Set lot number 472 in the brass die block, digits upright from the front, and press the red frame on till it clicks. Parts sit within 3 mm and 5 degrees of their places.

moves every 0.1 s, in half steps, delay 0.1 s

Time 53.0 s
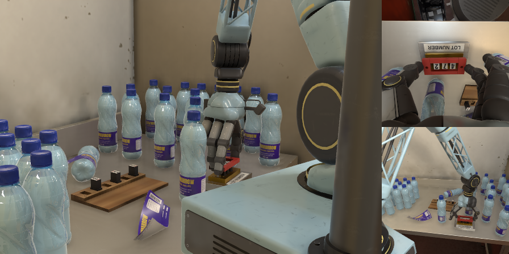C512 R528579528499600497449496414098t500436676i530594677m500557678r470594676e542418462

R500510500
R500510500
R500510500
R500512500
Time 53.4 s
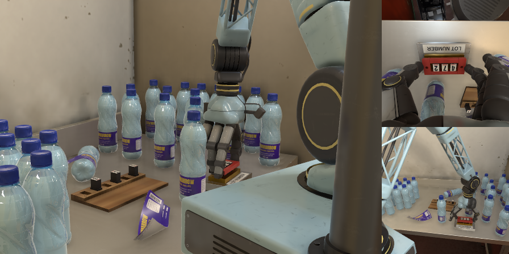C512 R528581528499600496449496414098t500436676i530594677m500557678r470594676e542419463

R500512500
hold
R500500500
hold
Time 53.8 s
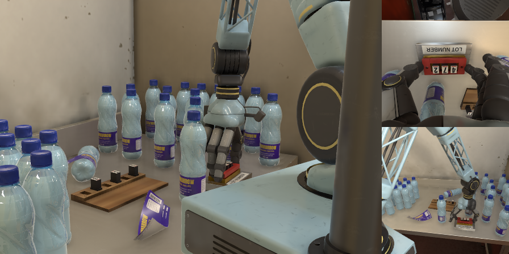C512 R529583528499600497449497414098t500436676i530594677m500557678r470594676e542419464

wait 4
Rt500521499i500501499m500470496
R498504499t500532497i500502499m500454490r500502499
R498506499t500539495m500445486
R498510499i500501500r500501500
R500514500i500499500
R498518499r500499501
R498520499498500499500
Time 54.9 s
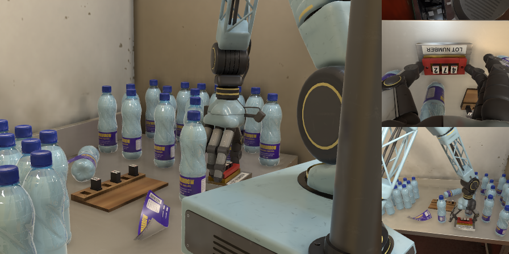C512 R529583528499600497449497414097t500437676i530595676m500557678r470596676e542420464

R498522499
R498526499
R498528499
R498532499
R498536499
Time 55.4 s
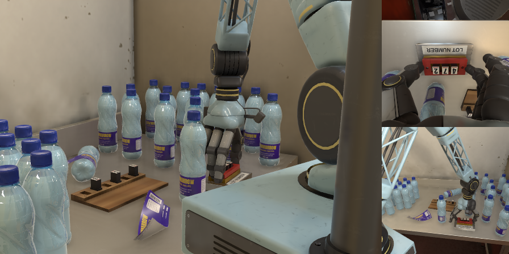C512 R529584528500600498449498414097t500438675i530594676m500558677r470595676e541420465

R498538499
R499500502500500500500
R497498501498500499500
hold
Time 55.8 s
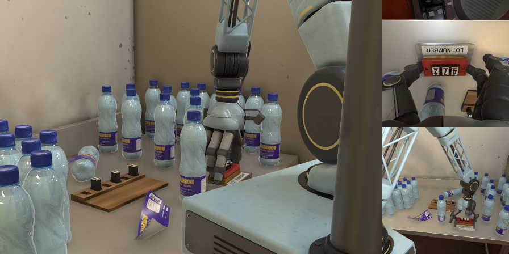C512 R529584528500600498449498414097t500438676i530595676m500558677r470595676e541420464

hold
hold
hold
R498498499499500502500t500535496m500448488r500499500
R498496499t500529498m500455493
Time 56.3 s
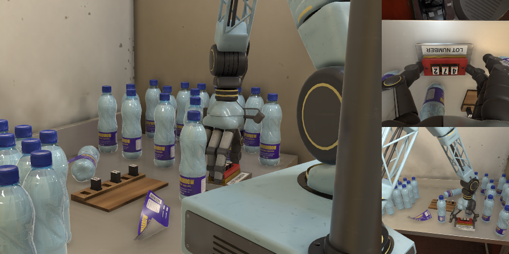C512 R529584528500600497449497414097t500438676i530594676m500558677r470595676e541420465

Rt500526499m500461495
Rt500523499m500464496
Rt500522499m500467496
Rt500521499m500470497
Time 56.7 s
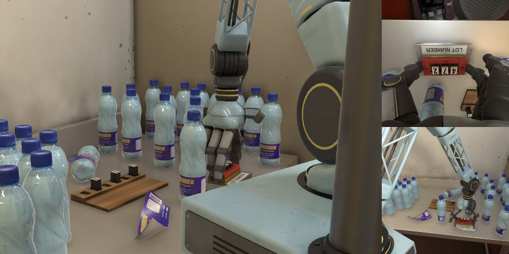C512 R528584528499600497449497414098t500437676i530594676m500558678r470594677e542420465

Rt500520499m500471497
R500500500m500472497
hold
Rt500519500
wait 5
Rt500514500m500480499
R500498500t500504500m500494500
Rt500499500m500501500
R498498499
Rt500499500
Rt500499500m500501500
R500498500t500497501m500503500
Rt500490501i500511494m500509500r500512494
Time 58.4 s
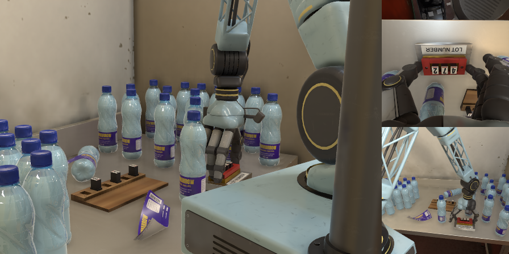C512 R528584527499600497449497414102t500434676i530595676m500560678r470594677e542420465

Rt500488500i500517491m500511500r500517491
Rt500491500i500522487m500509500r500517491
Rt500496499i500518489r500516489
Ri500514490r500515489
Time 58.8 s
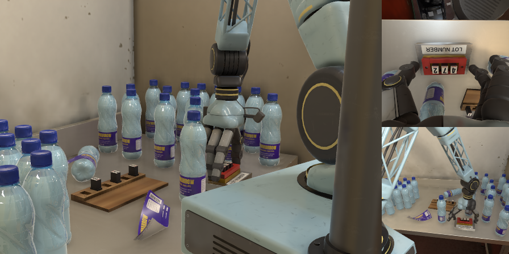C512 R528584528499600497449497414124t500423676i530613666m500570678r470611668e542420464

Rt500501499r500512491
Rt500501500i500504496
R500496500t500502500r500502498
R500488500t500503500i500502498r500502498
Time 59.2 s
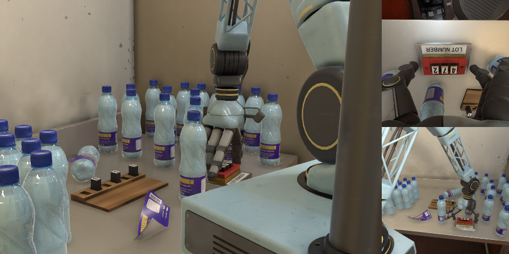C512 R528584527499600497449497414124t500423676i530623659m500571678r470623659e542420464

R500474500i500504496
R500454500
R500436500
R500420500i500503497
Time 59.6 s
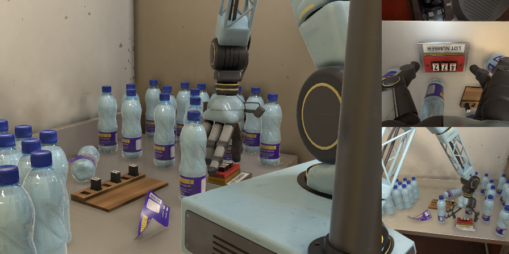C512 R528577528499600497449497414122t500426676i530622660m500571678r470622659e544416459

R500412500r500503497
R499410502
R500416500
R500432500i500503497
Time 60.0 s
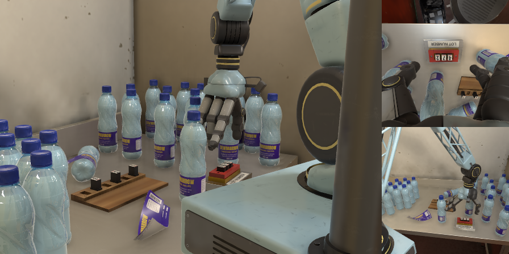C512 R528562527499600497449497414122t500426676i530621660m500571678r470622659e547411450

R502450501
R502474501
Ri500503497
hold
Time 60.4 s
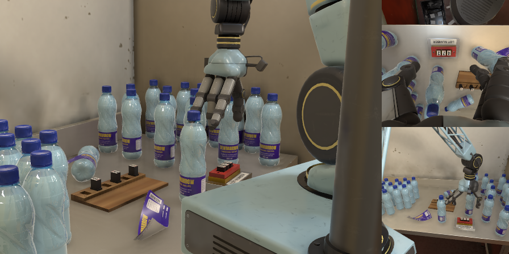C512 R528551527499600497449497414122t500426676i530620661m500571678r470622659e550408443

Ri500503497
Ri500503497
Ri500506494
hold
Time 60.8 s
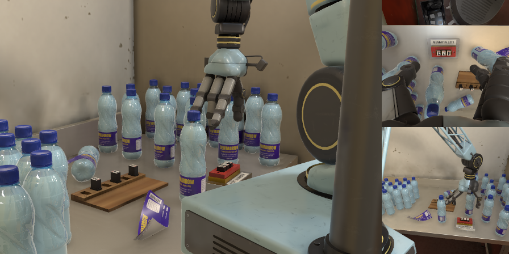C512 R528551527499600497449497414122t500426676i530618663m500571678r470622659e550408443

hold
hold
hold
hold
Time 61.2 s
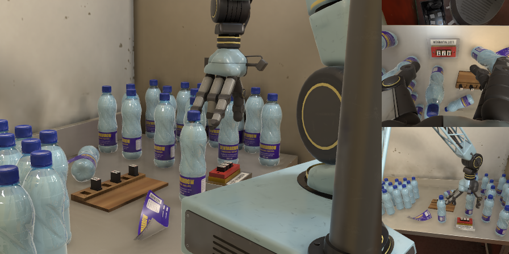C512 R528551527499600497449497414122t500426676i530619662m500571678r470622659e550408443

done
